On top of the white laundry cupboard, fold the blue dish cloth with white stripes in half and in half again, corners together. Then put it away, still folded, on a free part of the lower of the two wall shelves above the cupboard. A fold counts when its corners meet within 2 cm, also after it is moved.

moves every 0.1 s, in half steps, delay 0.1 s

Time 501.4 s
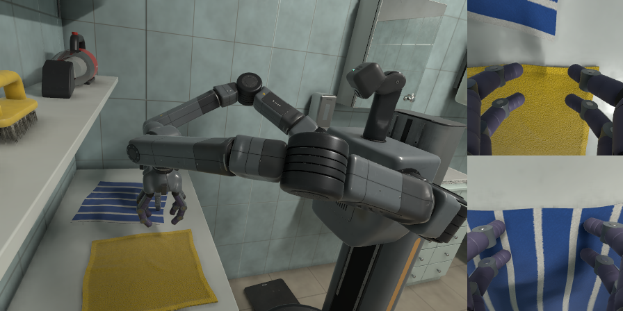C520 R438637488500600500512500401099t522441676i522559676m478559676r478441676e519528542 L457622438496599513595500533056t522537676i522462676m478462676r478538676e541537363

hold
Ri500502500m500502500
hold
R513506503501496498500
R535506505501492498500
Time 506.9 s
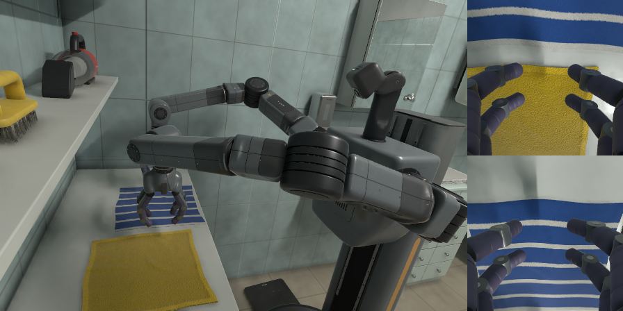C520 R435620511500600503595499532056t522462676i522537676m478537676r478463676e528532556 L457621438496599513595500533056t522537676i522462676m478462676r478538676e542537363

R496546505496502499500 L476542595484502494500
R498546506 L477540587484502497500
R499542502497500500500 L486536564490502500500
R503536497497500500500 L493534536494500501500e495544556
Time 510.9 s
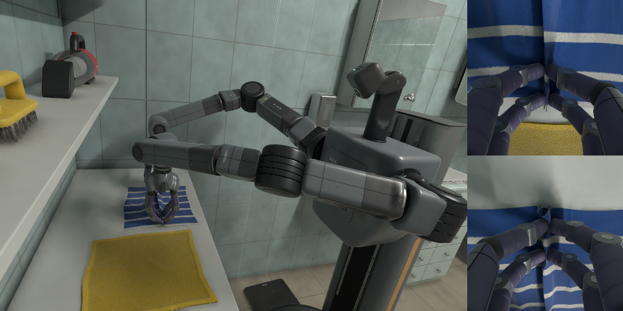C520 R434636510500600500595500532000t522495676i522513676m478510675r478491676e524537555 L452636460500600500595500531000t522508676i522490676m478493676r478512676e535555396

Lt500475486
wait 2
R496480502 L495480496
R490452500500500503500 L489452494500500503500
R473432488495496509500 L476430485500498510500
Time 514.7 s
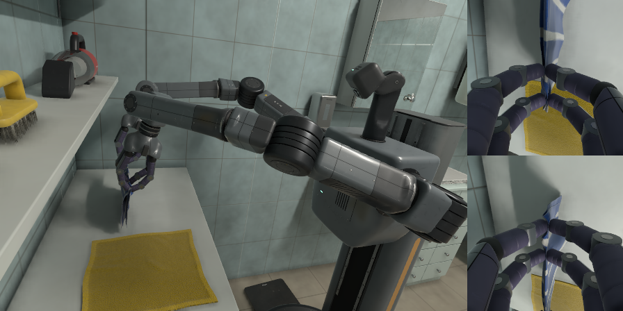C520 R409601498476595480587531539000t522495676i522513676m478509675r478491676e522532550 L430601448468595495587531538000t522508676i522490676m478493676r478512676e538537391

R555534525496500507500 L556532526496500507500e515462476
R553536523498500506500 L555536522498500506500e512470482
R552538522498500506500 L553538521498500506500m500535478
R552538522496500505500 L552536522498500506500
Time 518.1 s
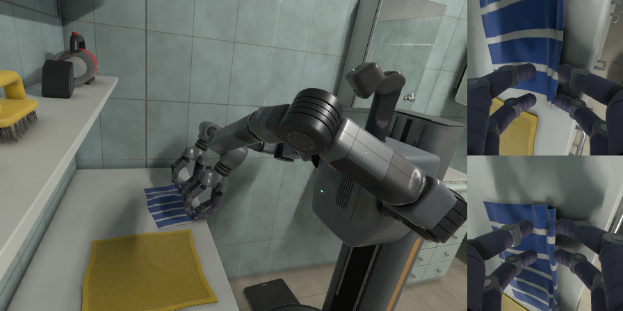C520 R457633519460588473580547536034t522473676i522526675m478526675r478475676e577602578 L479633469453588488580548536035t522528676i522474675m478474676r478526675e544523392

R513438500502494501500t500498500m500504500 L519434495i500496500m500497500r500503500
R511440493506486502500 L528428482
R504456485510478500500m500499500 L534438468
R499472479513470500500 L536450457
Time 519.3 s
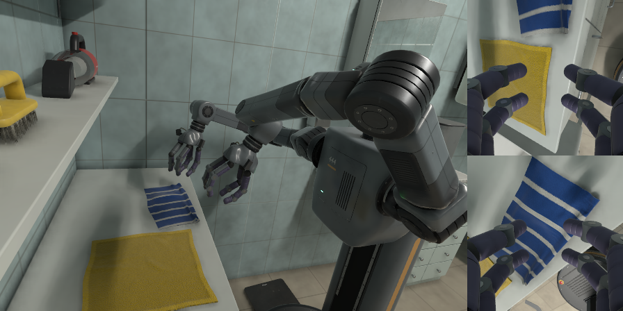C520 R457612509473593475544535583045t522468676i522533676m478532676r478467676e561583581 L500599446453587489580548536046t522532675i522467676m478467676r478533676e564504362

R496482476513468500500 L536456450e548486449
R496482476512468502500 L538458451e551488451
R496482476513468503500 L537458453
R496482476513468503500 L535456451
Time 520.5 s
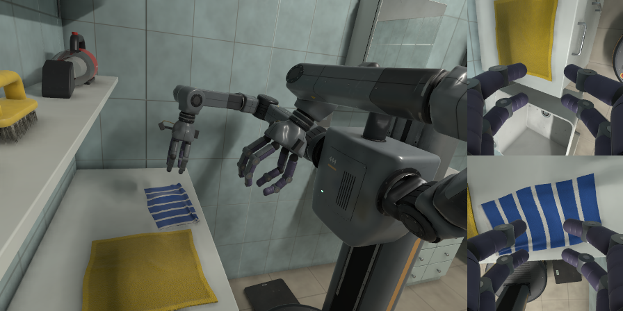C520 R455601494483598489475506597045t522468676i522533676m478532676r478467676e542550574 L524571415453587489580548536046t522532675i522467676m478467676r478533676e599506326

R497488485510478500500 L525470466
R499494494504490501500 L510488488
hold
hold
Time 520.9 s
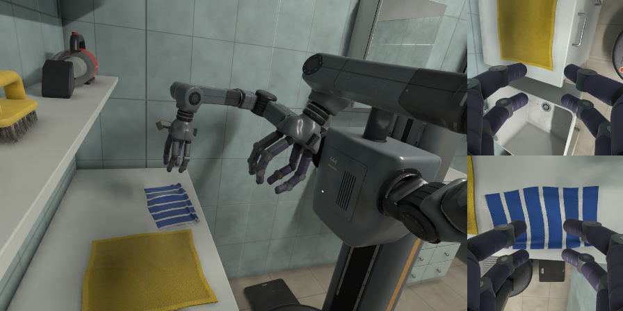C520 R455599490484598493459499591045t522468676i522533676m478532676r478467676e539545570 L530565407453588489580548536046t522532675i522467676m478467676r478533676e607510319

hold
hold
hold
L500500497
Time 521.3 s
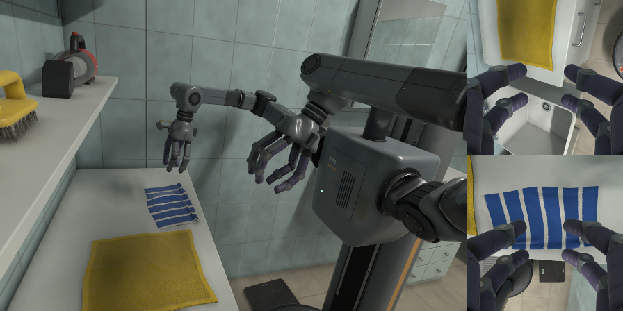C520 R454599491484598493459500591045t522468676i522533676m478532676r478467676e539545571 L530565408453588489580548536046t522532675i522467676m478467676r478533676e607510320

hold
hold
hold
R472526505501502496500
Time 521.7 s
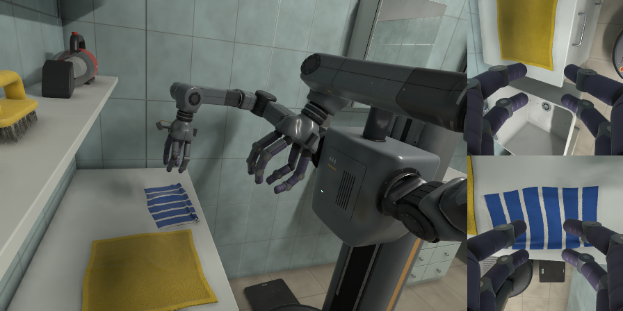C520 R454599491484598493459500591045t522468676i522533676m478532676r478467676e539545571 L529565408453588489580548536046t522532675i522467676m478467676r478533676e607510320

R441556511502502494500
R426570514504500493500
R426568514504500493500
R430566512504500493500
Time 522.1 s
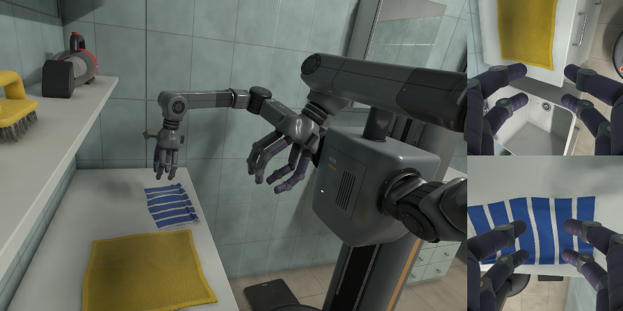C520 R442611493489599495460500591045t522468676i522533676m478532676r478467676e533541565 L529565408453588489580548536046t522532675i522467676m478467676r478533676e607510320

R432564514502500494500
R432566514502500494500
R433566512504500495500e452500442
R452556507e464496452
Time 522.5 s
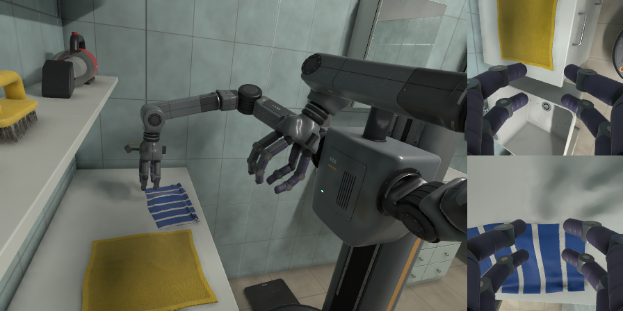C520 R429624496495600497460500591045t522468676i522533676m478532676r478467676e521539553 L530565408453588489580548536046t522532675i522467676m478467676r478533676e607510320

R473544504500500500500e480496471
R490534502
R499530502
R502518501
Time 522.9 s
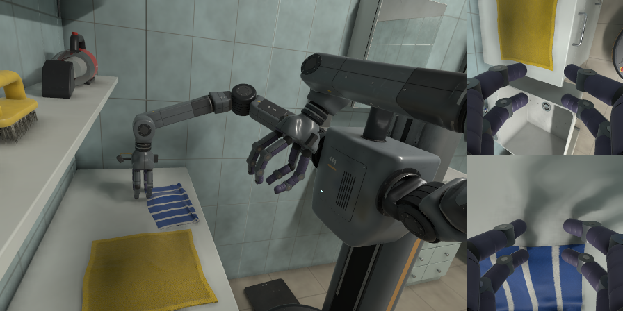C520 R422635497497600498459500591045t522468676i522533676m478532676r478467676e515539545 L529565407453588489580548536046t522532675i522467676m478467676r478533676e607510320

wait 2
Rr500501500
hold
R499504502
hold
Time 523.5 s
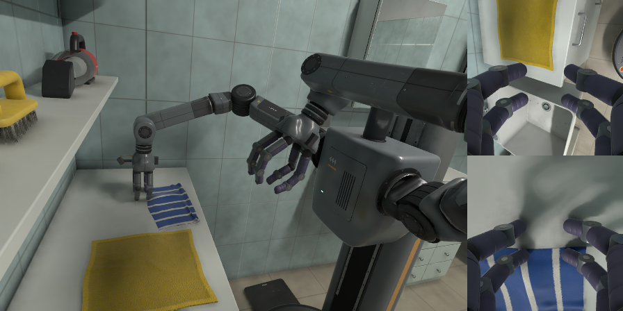C520 R422636497497600498460500591045t522468676i522533676m478532676r478468676e515540545 L529565408453588489580548536046t522532675i522467676m478467676r478533676e607510320

R500504500
Rm500501501
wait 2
R503506503502502501500
R506506505500504500500
R509506508500506500500
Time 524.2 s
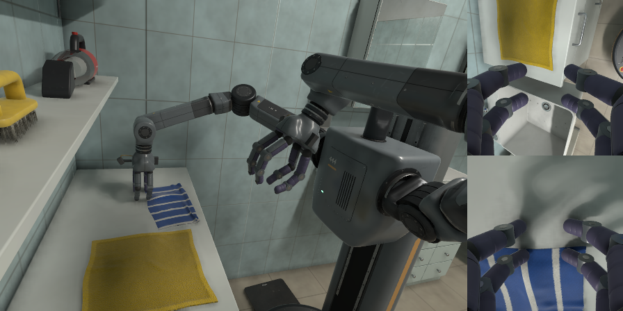C520 R422636497496600499460500592045t522468676i522533676m478532676r478468676e515540545 L529565407453588489580548536046t522532675i522467676m478467676r478533676e607510320

R510506510500506500500
R511506509500506500500m500502500r500499501
R511506509500506500500
R508506506
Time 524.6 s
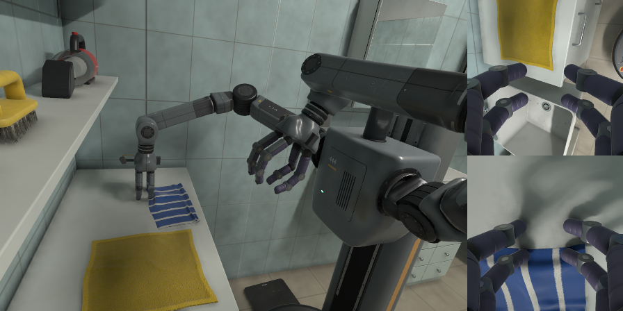C520 R424636498496600499464500593045t522468676i522533676m478531676r478468676e516539547 L530565407453588489580548536046t522532675i522467676m478467676r478533676e607510320

hold
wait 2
Rr500498501
R500498500500500500500m500501501
R503482503
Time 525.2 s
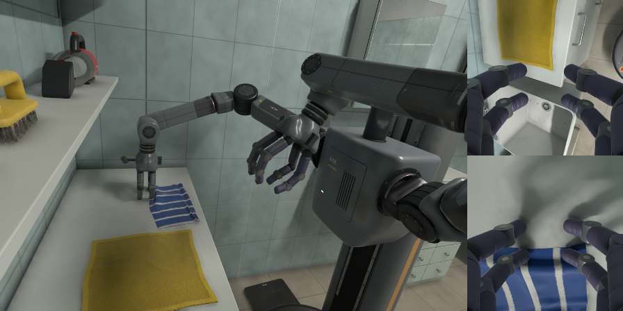C520 R425636499496600499466500594045t522468676i522533676m478533676r478468676e517539548 L530565407453588489580548536046t522532675i522467676m478467676r478533676e607510320

R509464508
R538466523m500499500
R571484540501498498500r500501499
R586498550501496496500m500499499
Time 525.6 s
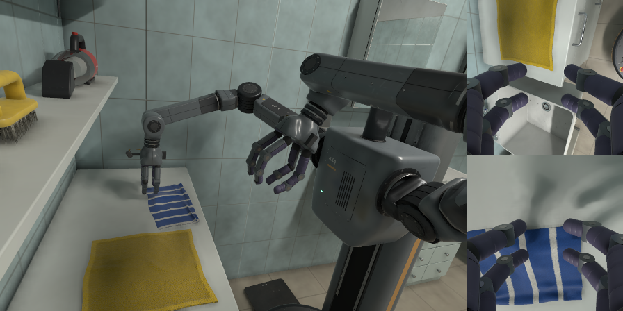C520 R431631503496600499465500594045t522468676i522533676m478533677r478467677e521537552 L529565407453588489580547536046t522532675i522467676m478467676r478533676e607510320

R587504551502496494500
R572512542502498494500e555542559
R554518529
R536524517
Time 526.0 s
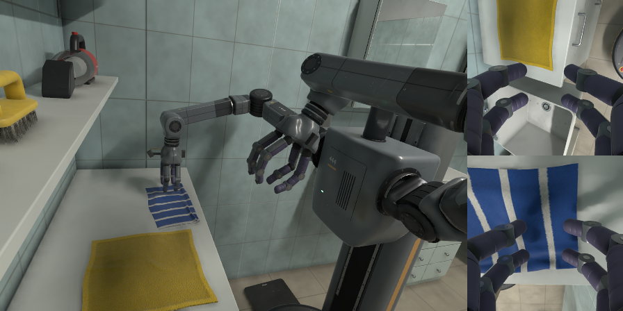C520 R448632513498600500463500593045t522468676i522533676m478532676r478468676e535544568 L529565408453588489580548536046t522532675i522467676m478467676r478533676e607510320

R521524509
R512516505
R507506504
R507500504
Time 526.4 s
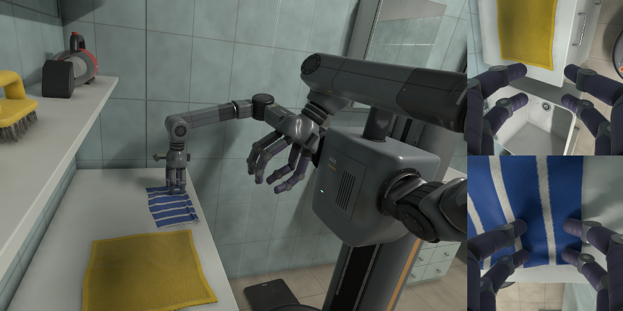C520 R452636514499600500463500593045t522468676i522533676m478532676r478468676e539549572 L529565408453588489580548536046t522532675i522467676m478467676r478533676e607510320

R509500505
R512500505
R513502506
R515500507
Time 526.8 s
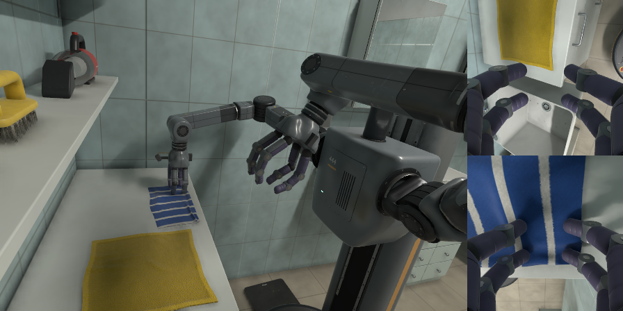C520 R454636515499600500463500593045t522468676i522533676m478532676r478468676e541551573 L529565408453588489580548536046t522532675i522467676m478467676r478533676e607510320

R515500507
R510502503
hold
hold
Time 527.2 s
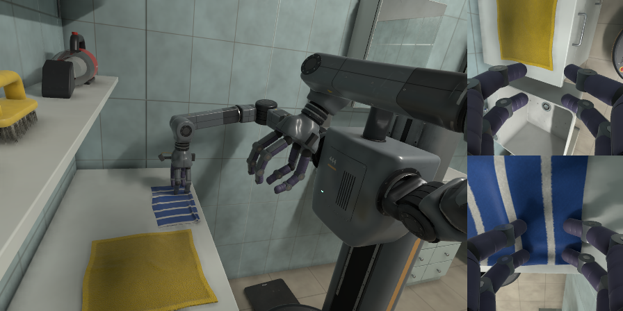C520 R457636517499600500463500593045t522468676i522533676m478532676r478468676e544555576 L529565408453588489580548536046t522532675i522467676m478467676r478533676e607510320

R500498500
R500494500
hold
hold
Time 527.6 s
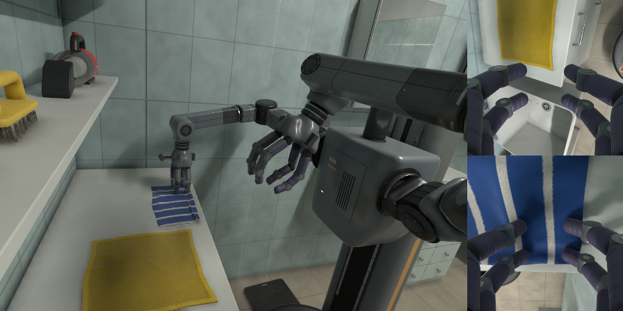C520 R457636517499600500463500593045t522468676i522533676m478532676r478468676e544555576 L529565408453588489580548536046t522532675i522467676m478467676r478533676e607510320

hold
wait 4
R502500501
R503500503
R507500504
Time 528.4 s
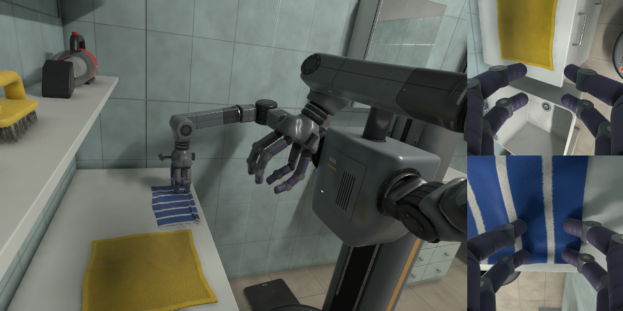C520 R457636517499600500463500593045t522468676i522533676m478532676r478468676e544555576 L529565408453588489580548536046t522532675i522467676m478467676r478533676e607510320

R512500505
R515500504
R513500503
R512500505
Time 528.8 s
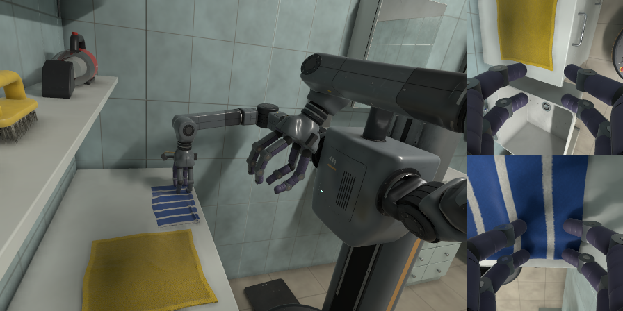C520 R459636518499600500463500593045t522468676i522533676m478532676r478468676e547560577 L529565408453588489580548536046t522532675i522467676m478467676r478533676e607510320

R512500505
hold
hold
hold
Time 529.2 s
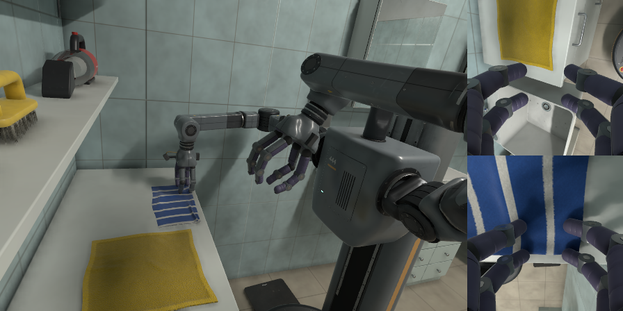C520 R461636518499600500463500593045t522468676i522533676m478532676r478468676e549565579 L529565408453588489580548536046t522532675i522467676m478467676r478533676e607510320

hold
R491478495
R479460491
R461470481500502500500
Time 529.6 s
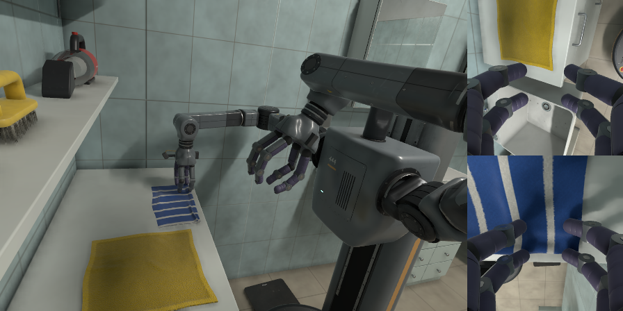C520 R459633518499600500463500593045t522468676i522533676m478532676r478468676e548562578 L529565408453588489580548536046t522532675i522467676m478467676r478533676e607510320

R446490474499502502500
R435498469499504502500
R424502463499504502500
R415502458497504503500e431458433
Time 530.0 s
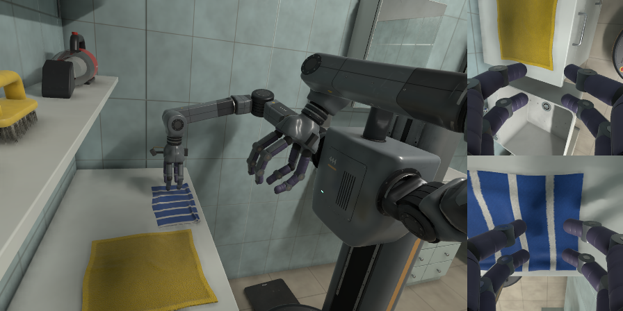C520 R449630513499600500465500594045t522468676i522533676m478532676r478468676e537544569 L529565407453588489580548536046t522532675i522467676m478467676r478533676e607510320

R412500456498504506500e434476432
R421504461498504506500e443490440
R446516474
R473528488
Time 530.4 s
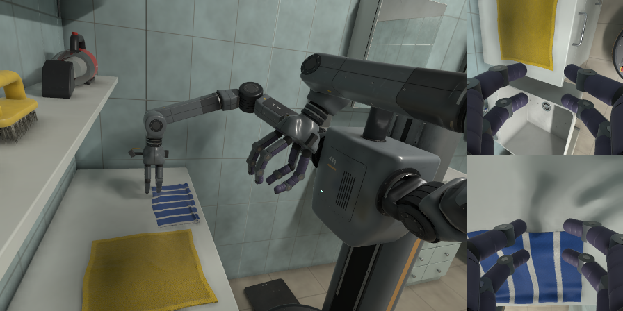C520 R430631503498600499468500595045t522468676i522533676m478532676r478468676e522537554 L529565407453588489580548536046t522532675i522467676m478467676r478533676e607510320

R491530498
R499526502
R500516503
hold
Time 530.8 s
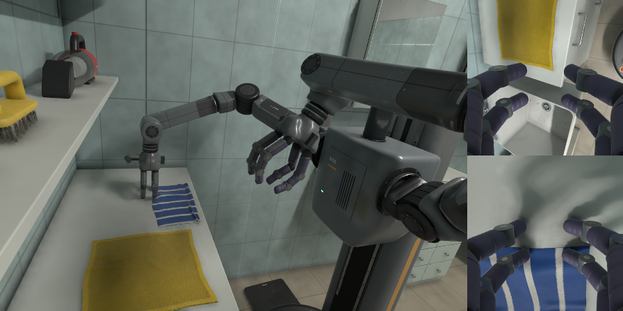C520 R427636502497600499468500595045t522468676i522533676m478532675r478468675e519539550 L529565408453588489580548536046t522532675i522467676m478467676r478533676e607510320

Rm500500501
Rr500499501
R500506500t500505500i500496501m500496501r500504501
R501508498
R503508497i500495500m500495500r500504500
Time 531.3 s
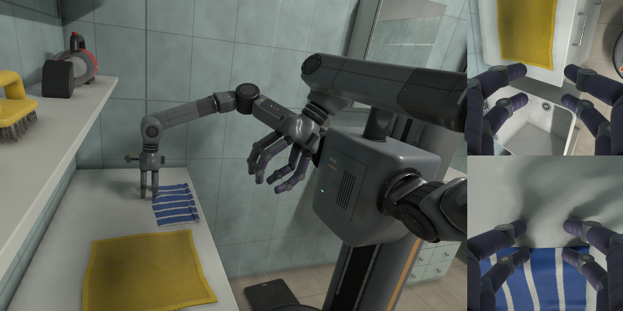C520 R427636502497600499468500595043t522469676i522532676m478532676r478469676e519539550 L530565408453588489580548536046t522532675i522467676m478467676r478533676e607510320

R503508497t500504499i500495498m500495499r500505499
Rt500501500i500498500m500499500r500501500
Rm500499500r500501500
R505506504500502500500m500499501r500500501
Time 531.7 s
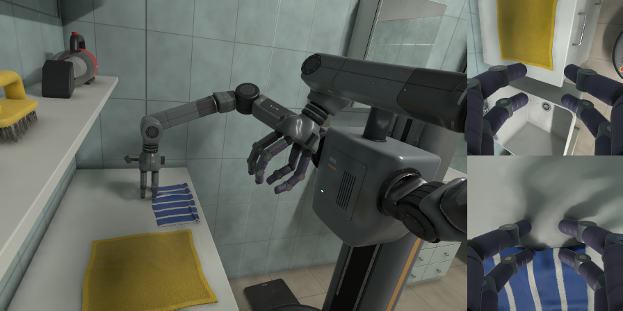C520 R428636501497600499468500595033t522474676i522526675m478527675r478473675e519539550 L530565407453588489580548536046t522532675i522467676m478467676r478533676e607510320

R508506506500504500500
R509506508500504500500
R511508509500504500500
R511508509500506500500m500501501r500499501
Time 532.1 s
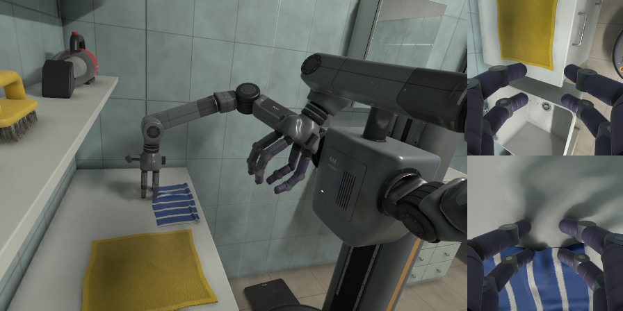C520 R429636501497600499470500595034t522474676i522527676m478526675r478474676e519538551 L529565407453588489580548536046t522532675i522467676m478467676r478533676e607510320

R511506509
R510506510500504500500
R506508508m500503501r500498501
hold
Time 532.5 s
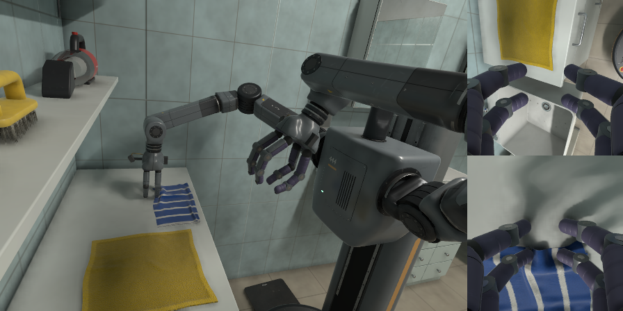C520 R430636502496600499473500596034t522474676i522527676m478525676r478474676e521538553 L529565407453588489580548536046t522532675i522467676m478467676r478533676e607510320

hold
R502480504t500502500i500497499m500500501r500501500 L485516518t500499500i500501500m500502500r500499500
R505452504501504498500t500503499i500495498m500497499r500504499 L471534538t500491500i500510500m500510500r500490500
R509446508500514500500t500510497i500484495m500484495r500516495 L461546553500502497500t500498500i500504499m500504499r500496499
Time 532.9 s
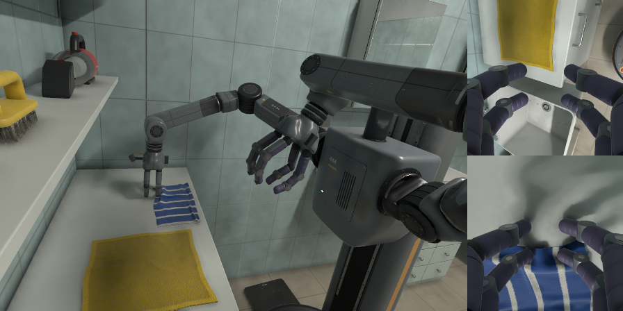C520 R431635503497600499474500597033t522474676i522527676m478526676r478473676e522538553 L528566409453588489580548536046t522532675i522467676m478468676r478532676e605509321

R519462511498522499500t500502500i500497500m500495499r500504499 L457550558501502493500t500490498i500516496m500516496r500484496e431476552
R525480513498530499500t500509497i500488496m500487495r500513495 L460552555502502491500t500496500i500504500m500505500r500496500e431482552
R527494515498534499500t500498502i500505503m500505503r500495503 L462548552503504490500t500497501e435492547
R528500516500534500500r500495503 L464546550503504490500t500501501i500498501m500498501r500502501
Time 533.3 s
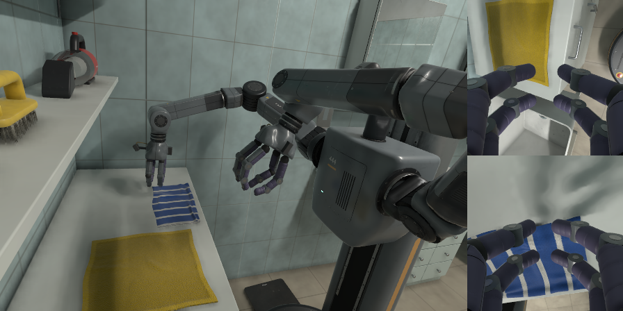C520 R435626505496600499490501599016t522481674i522517674m478516673r478484673e527536557 L519577421457590489583544535024t522523675i522480674m478480674r478520674e590504332

R528500516501534498500i500507503m500508503 L464544550503504490500t500491497i500514496m500514495r500486496
R528500516500534497500 L464544550503504490500t500498501i500501501m500500501r500499501
R530502514498534499500r500499500e524516525 L462546549503504490500t500495498i500506498m500507498r500494498
R530500514498534499500e524518525 L461546551503504490500t500503501i500494502m500493502r500507502
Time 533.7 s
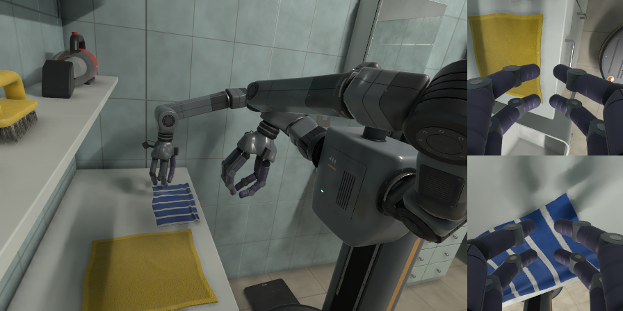C520 R441626509497600499516501599023t522479676i522521676m478521676r478479676e532537563 L511587432465593491587536534014t522518674i522485674m478486673r478515674e575505342

R528500516498536499500e521518522 L464544550503504490500
R528500516501536498500 L464544550503502490500t500503502i500495502m500494502r500505502
R528500516501534498500 L462544549502502491500
R528500516498534499500 L462544549502504491500e452526551
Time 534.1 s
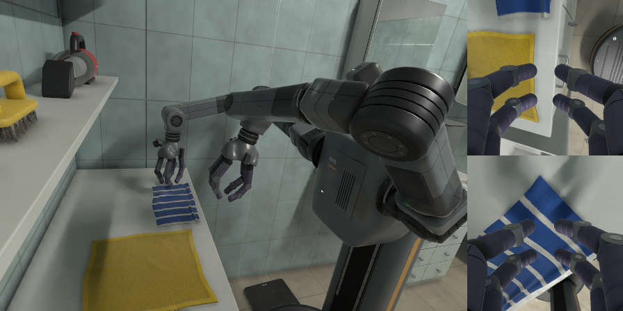C520 R447626512497600499542502590023t522479676i522521676m478522676r478479676e538541568 L503598444474596494591527532022t522521675i522480675m478480675r478521675e562510353

R528500516498534499500 L464544550503504490500e456530550
R530500514500534497500 L464546550503504490500e456536550
R530500514500534497500 L462546549503504490500
R528500516500534500500 L462544549503504490500
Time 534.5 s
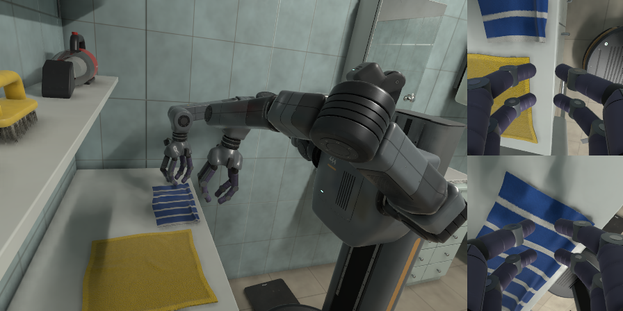C520 R454626516497600499565503576023t522479676i522521676m478522676r478479676e544548574 L495608455482598495593519530023t522521676i522479676m478479676r478521676e551517365

R530500514500534500500 L462544549502502491500
R528500513500534497500 L465544549502502491500
R527502515500532497500e516600506 L465544549502504491500
R528502516500532497500 L463544547503504490500
